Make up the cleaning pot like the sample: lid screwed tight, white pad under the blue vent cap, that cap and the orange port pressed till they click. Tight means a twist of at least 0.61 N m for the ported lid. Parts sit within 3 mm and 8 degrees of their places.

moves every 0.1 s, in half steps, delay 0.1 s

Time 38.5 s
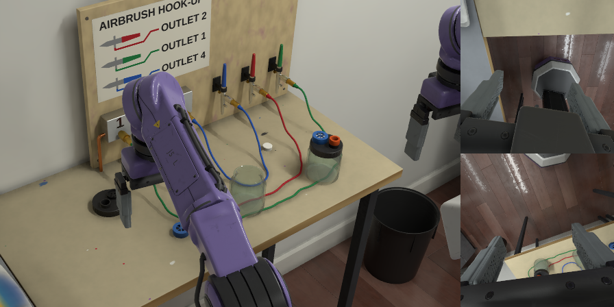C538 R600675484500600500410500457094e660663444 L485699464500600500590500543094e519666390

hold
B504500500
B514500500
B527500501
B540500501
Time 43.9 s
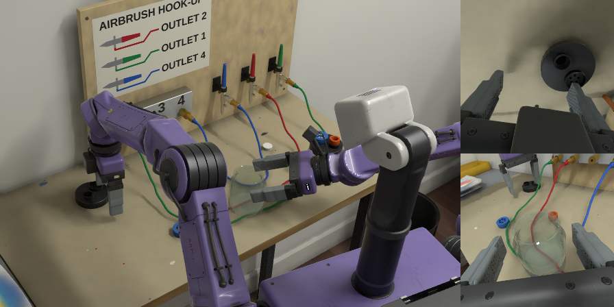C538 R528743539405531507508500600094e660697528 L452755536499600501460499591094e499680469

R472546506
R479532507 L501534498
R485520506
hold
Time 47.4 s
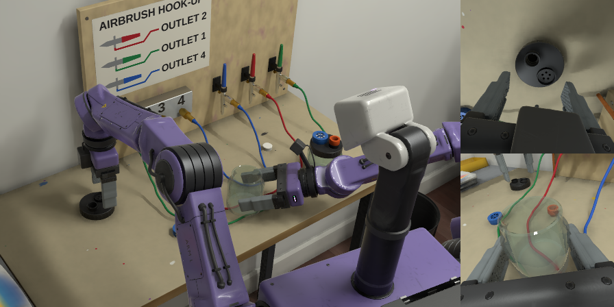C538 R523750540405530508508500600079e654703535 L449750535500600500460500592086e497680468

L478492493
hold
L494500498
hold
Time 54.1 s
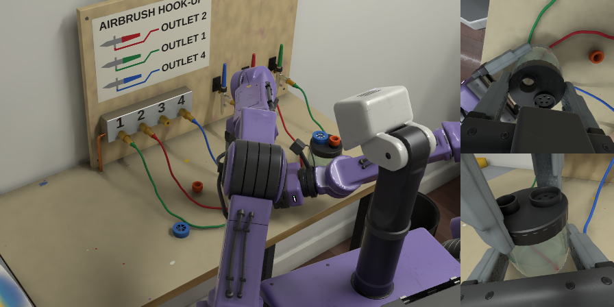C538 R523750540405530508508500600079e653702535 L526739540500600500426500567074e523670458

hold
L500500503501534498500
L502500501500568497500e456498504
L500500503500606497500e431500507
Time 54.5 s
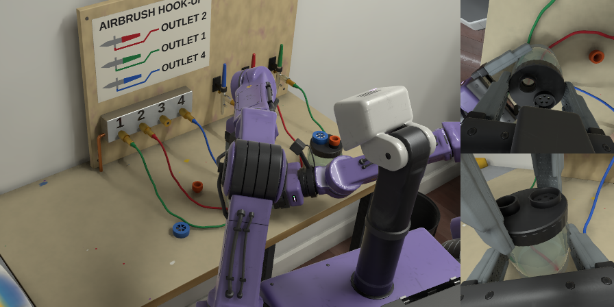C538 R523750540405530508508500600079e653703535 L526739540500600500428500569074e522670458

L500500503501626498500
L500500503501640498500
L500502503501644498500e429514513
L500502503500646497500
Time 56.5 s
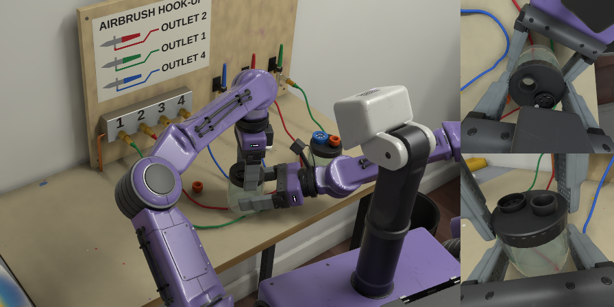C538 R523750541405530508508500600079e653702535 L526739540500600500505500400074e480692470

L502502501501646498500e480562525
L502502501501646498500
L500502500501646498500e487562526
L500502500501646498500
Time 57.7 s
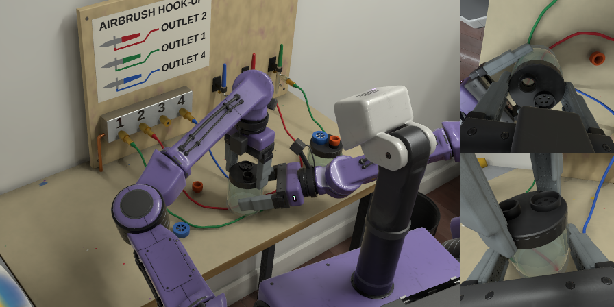C538 R523750541405530508508500600079e653702535 L526740540500600500431500573074e476714479

L502502501500578500514
L502502501500548500509
hold
hold
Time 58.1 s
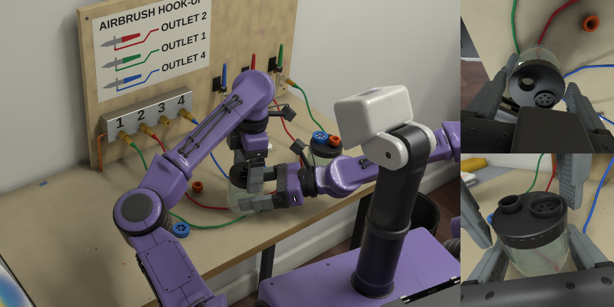C538 R523750541405530508508500600079e653702535 L526740540500600500475500597083e477718480

L498500499500496500500
L500500500500468500500
L497498500500436500500
L499498502498402499500
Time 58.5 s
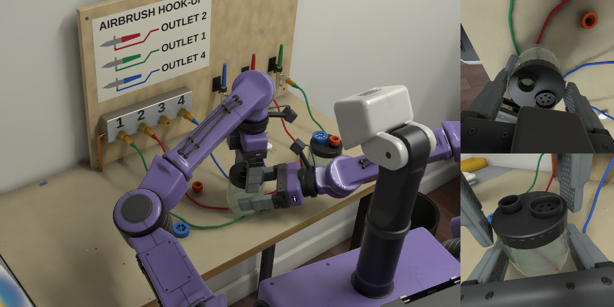C538 R523750541405530508508500600079e653702535 L526740540500600500475500597083e477718480

L499498502498382499500
L500498500500380500500e496454482
L500498500500392500500
L497498500500426500500
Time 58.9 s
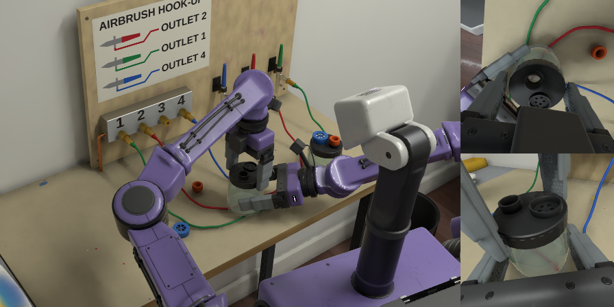C538 R523750541405530508508500600079e653702535 L526740540500600499425501567083e476710478

L497500500
hold
L500500500500496500460
L500500500500500500460
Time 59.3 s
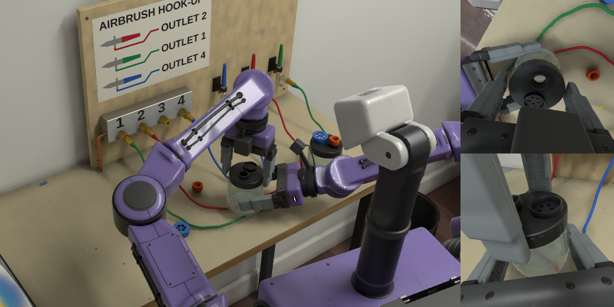C538 R523750541405530508508500600079e653702535 L526740540501600499408501539083e476707476

L500500500500500500460
L500500500500500500490
L500500500500506500490
L500500500500530500490
L500500500501560498500
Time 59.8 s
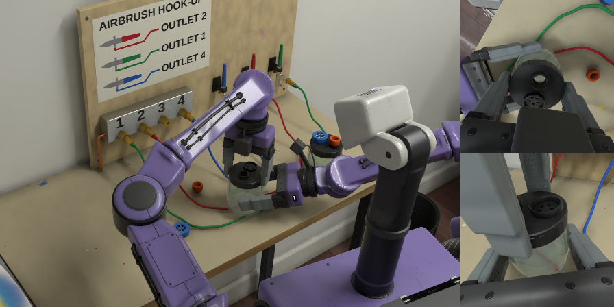C538 R523750540405530508508500600079e653702535 L526740540500600500409501540074e476707476

L500500500501584498500e499534512
L500500500501592498500
L500500500501588498500
L499500502501580498500e501534511
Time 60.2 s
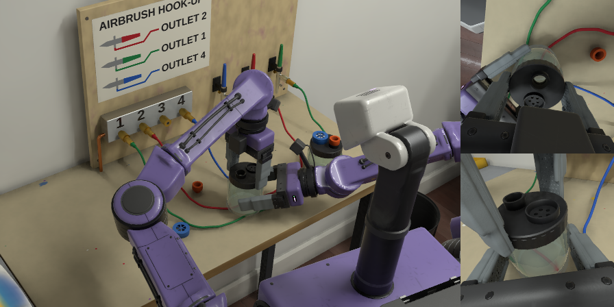C538 R523750540405530508508500600079e653702535 L526740540500600499434501575074e476711478

L499500502501568498500
L499500502501558498500
L499500502501546498500
L499500502501538498500
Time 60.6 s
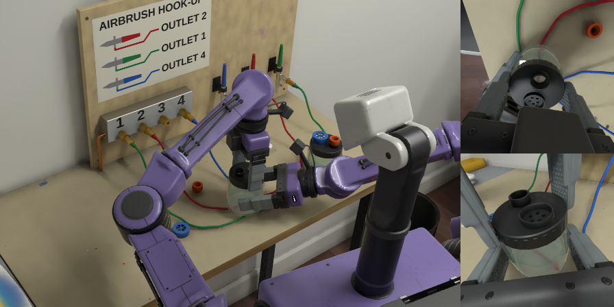C538 R523750541405530509509500600079e653702534 L526740540500600499465501594074e477715480

hold
hold
hold
hold
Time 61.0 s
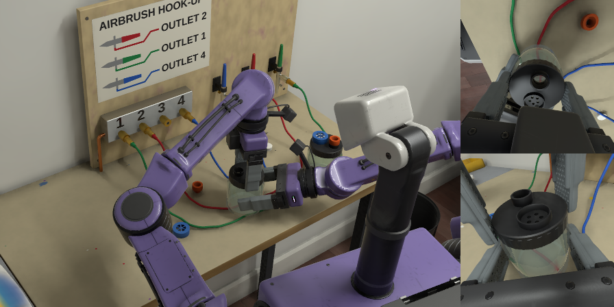C538 R523750541405530510510500599079e653701534 L526740540500600499476501597074e477716480

R499500502500500500500
hold
hold
L500500500
R500500500500500500500
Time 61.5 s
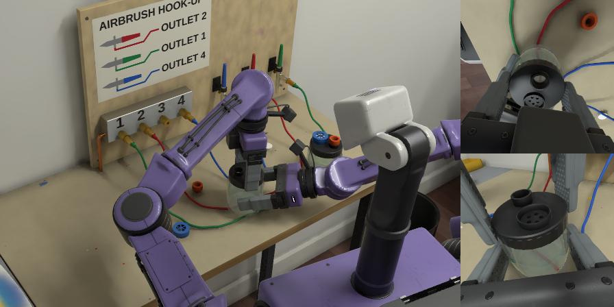C538 R523750541405530511511500599079e652700534 L526740541500600499477501597074e477717480

hold
hold
hold
R500500500500500500500
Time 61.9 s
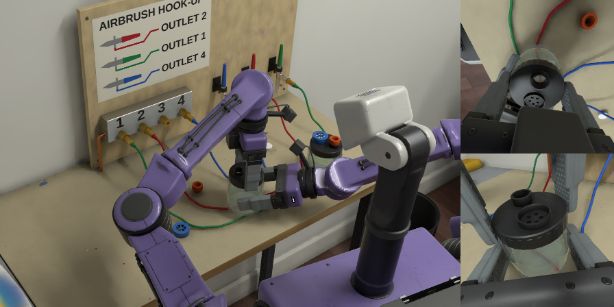C538 R523750541405530512512499599079e652700534 L526740540501600500477501597074e477717480

hold
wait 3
R500500500500500500515 L500500500500502500514
L500500500500502500512
hold
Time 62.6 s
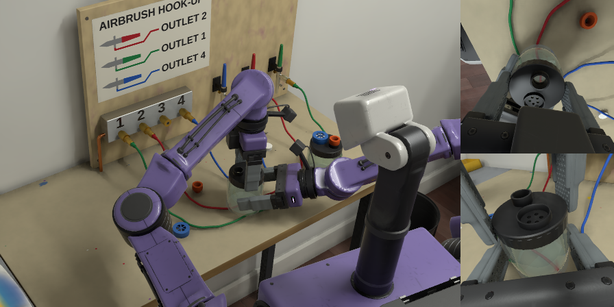C538 R523750541405530512512499599081e652699534 L526740540501600499478501598087e477717480

hold
R503500500500498500500 L500498500
R510500497500496500500 L500492500503496500500
R524498496 L500482500503494500500
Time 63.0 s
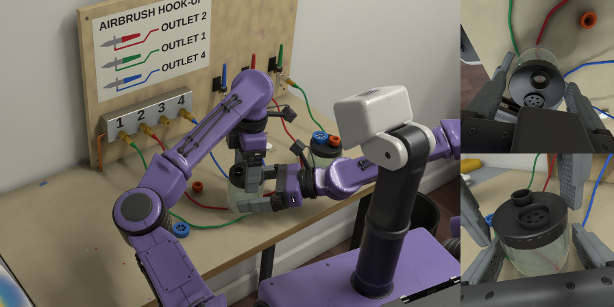C538 R523750541405530512512499599094e652700534 L526740540501600500479501598086e477717480

R542492495 L500468500
R556486493 L500456500
R565484492 L501450498
R560484491 L501452498
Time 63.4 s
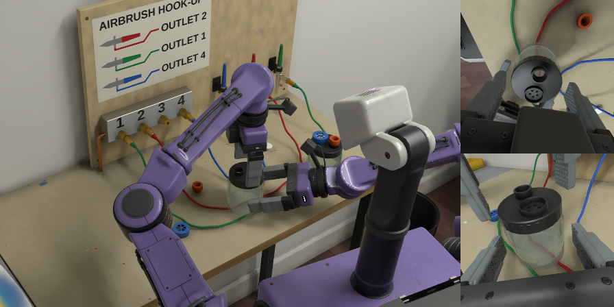C538 R530749540405530511511499599094e659701531 L526735541501600501476499597086e477714480

R548488494 L500462500
R531492496498498499500 L500474500
hold
hold
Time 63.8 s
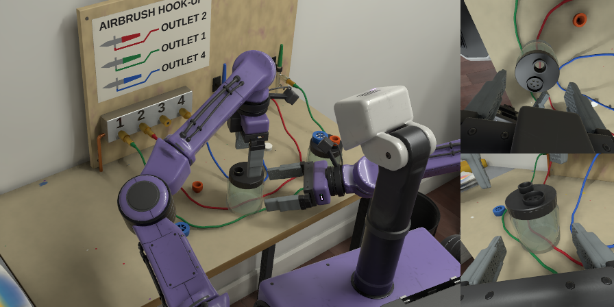C538 R538747539405530510510500599094e668703525 L526729540501600501476499597086e479708479

hold
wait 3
R504498498 L500498500
R505498497
R505498497 L501498498
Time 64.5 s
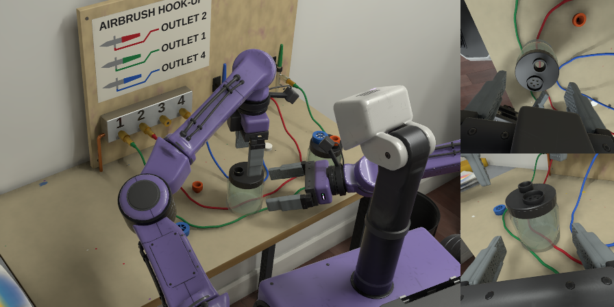C538 R538747539405531510510500599094e669703525 L526728541501600501476499597086e479708479

hold
hold
hold
R500488500498500496500 L488502493
R501474498499498489460 L474502482499500502466
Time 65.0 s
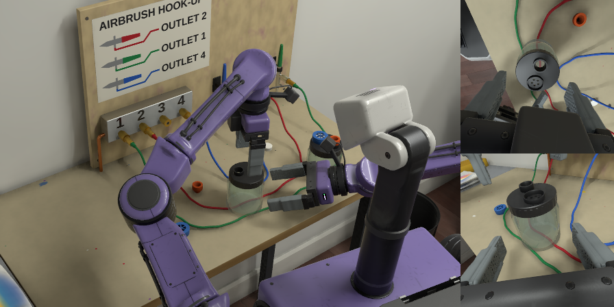C538 R539747539405531510510500599094e670703524 L526728540501600501476499597086e479707479

R501450498499496476460 L447504464
R500430503497494465460 L422506447
R502418520497492452479 L398514432e410520434
R505418539496492443500e423380424 L387524424e402532421
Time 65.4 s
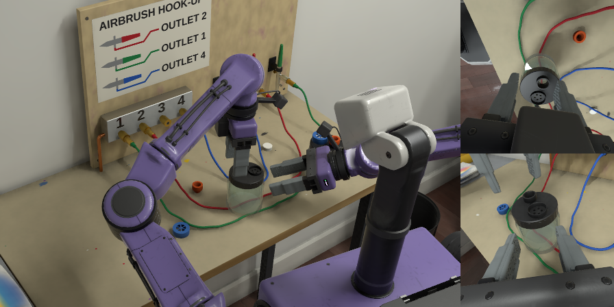C538 R539739539410543507507500600040e667691518 L517729535500600501476499597052e473708474

R504436569497492436500e402408456 L389548425e405550417
R503460599498492435500e384436492 L398570432497498500500e416564419
R502484624498490435500 L416590444
R502502639498490435500 L432596457
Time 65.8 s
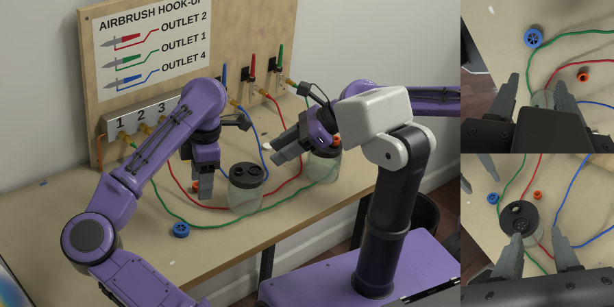C538 R540729551429571502503500600040e653674509 L500737523500600501476499597052e458715461

R503518642499490436500 L454582469
R504534638501490434500 L469560478
R504558628502488436500 L483534486
R505576616504488437500
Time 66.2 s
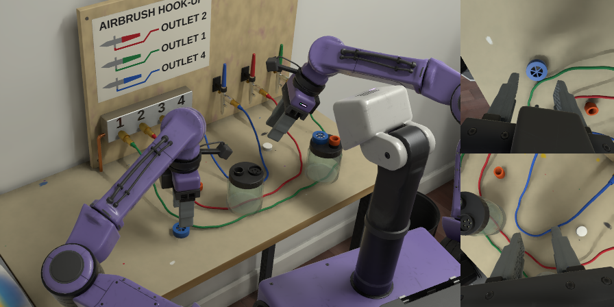C538 R540732573459591498497501600040e628673517 L493749518500600500475500597052e451726453

R506590602504490440500
R507590585506492447500
R505574562505494458500 L500500500
R504554544505496471500
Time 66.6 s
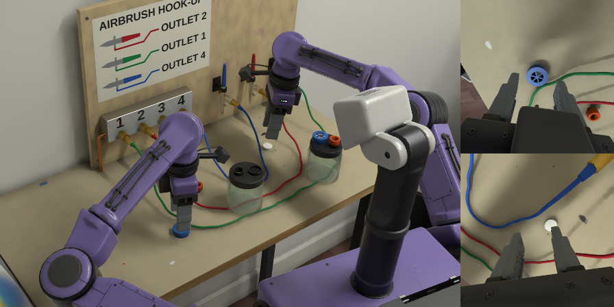C538 R541745589490599498491501600040e604686527 L492751517500600500475500597052e450727452

hold
R503516512
hold
hold
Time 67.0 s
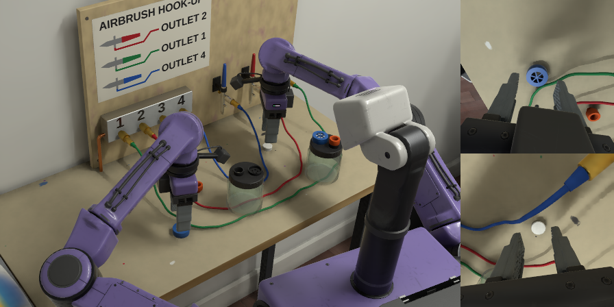C538 R541750593500600500490500599040e596695529 L492751517500600500475500597052e450727452

hold
R500506500 L500504500
R500510500 L502510501
R499520502 L502520501
R499530502 L502528501
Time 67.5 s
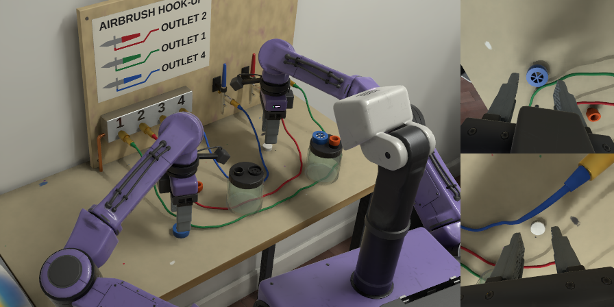C538 R541751593500600500490500599040e596695529 L492751517500600500475500597052e450728452

R499536502 L502534501
R500538500 L500534500
R500530500 L501530498
R500522500 L500522500
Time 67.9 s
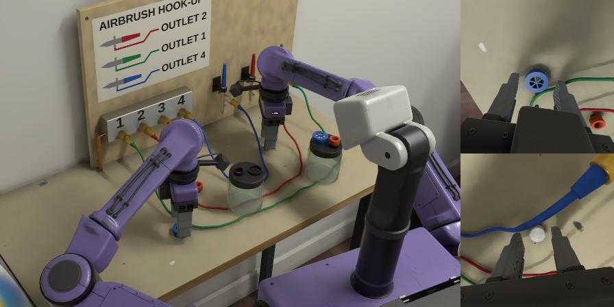C538 R541756594500600500490500599040e595696530 L492756517500600500475500597052e450731452

hold
hold
hold
L501500498
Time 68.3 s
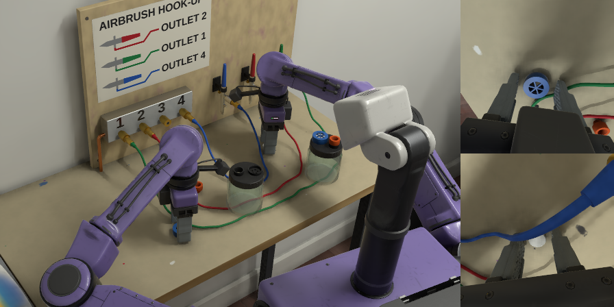C538 R541759594500600500490500599040e595697530 L492759517500600500475500597052e450733452

R500500500500498500478 L501500498502500501460
L500500500502500501460
L500500500500500500460
hold
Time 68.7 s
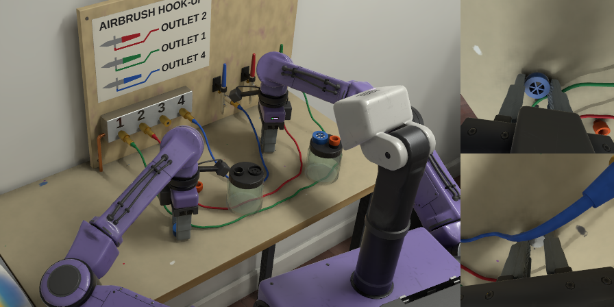C538 R541759594500600500489500599023e595697530 L492759517500600500475500597035e450734451

hold
R500500500500500500493
R500500500500500500504
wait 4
R500488497 L501492498
R499474492e506492499 L502480494
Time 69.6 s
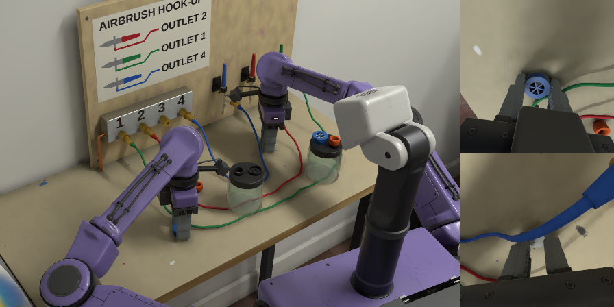C538 R541759594500600500489500599023e595697530 L492759517500600500475500597035e450733451

R496448482501496498500 L509462482
R496424469501494498500 L515446468
R493398454500488500500 L521438453
R490380439498486499500 L525436446e493450477
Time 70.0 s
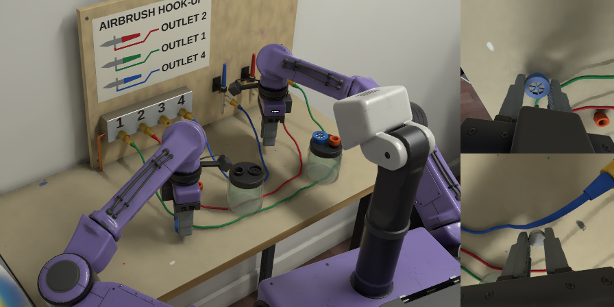C538 R540751591500600501487499599023e596694529 L494753514500600500475500597035e449730451

R485380422498482499500 L524448450500500500500e495462481
R483390408498482499500 L518462461
R481416391498482499500 L511478476
R479442374498482499500e531432438
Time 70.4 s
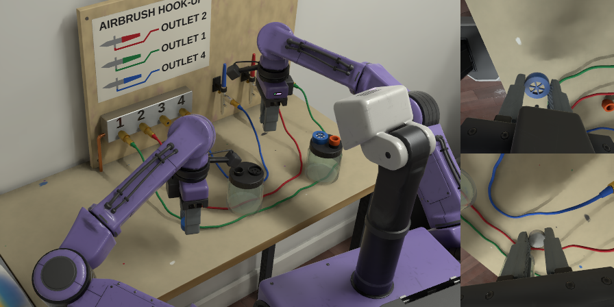C538 R538732578500600501478499597023e598684522 L497745507500600500475499597035e448723447

R478470360498482499500
R475488353498480499500
R477502365497482500500
R479512381497484500500
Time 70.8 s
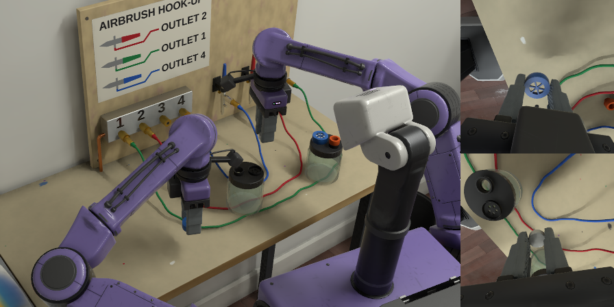C538 R534727557501600501468499595023e603673511 L498744506500600500475500597035e448722447

R486516415497488500500
R492518445
R495512471
R498508486500498500500e506500502
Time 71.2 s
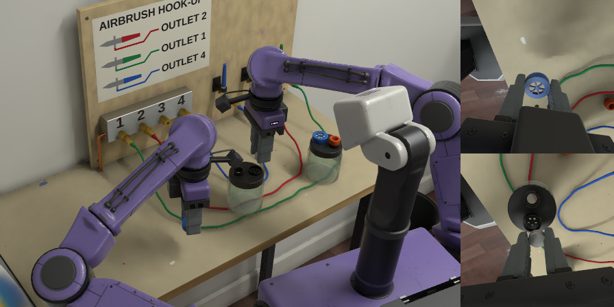C538 R532729543501600500462500592023e606668504 L498744506500600500475500597035e448722447

Re505500504
hold
hold
hold
R497502500
